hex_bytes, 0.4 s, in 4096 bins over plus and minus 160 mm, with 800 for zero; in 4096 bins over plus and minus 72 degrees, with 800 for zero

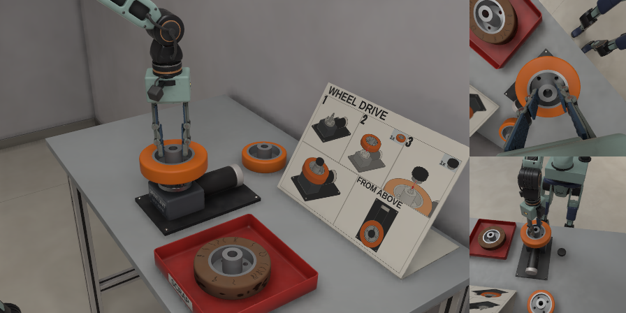R -141 603 1111, 1 100 0, -100 1 -5, 41. Base. Camera 779, 0 49 87, 100 0 0

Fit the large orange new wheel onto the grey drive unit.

8017FE880800800800C7B800800800
